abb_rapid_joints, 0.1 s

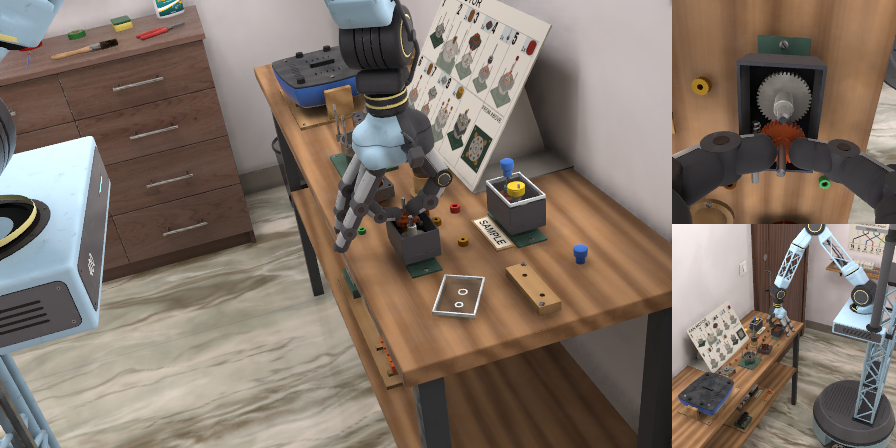R joints 6 40 27 122 -43 26 -125, 581 156 67, 2 0 -100, -100 0 -2, 8, tips 0 -18 158, 30 108 170, 0 13 160, -30 95 176. Torso joints 566. Camera 345 -730 615, 12 85 -51, 96 -24 -16
MoveAbsJ [6.0,40.5,27.2,122.2,-43.2,26.1,-124.8], vmax, fine, tool0;
g_MoveTo 7.7;
Set_thumb [0.0,-17.5,158.0];
Set_index [30.3,108.2,170.1];
Set_middle [0.0,13.5,159.9];
Set_ring [-30.3,94.9,175.9];
Set_torso [566.3];

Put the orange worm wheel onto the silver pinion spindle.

g_MoveTo 6.2;
Set_thumb [0.0,-17.5,157.5];
Set_index [30.3,108.5,170.3];
Set_middle [0.0,13.5,159.5];
Set_ring [-30.3,94.5,176.0];
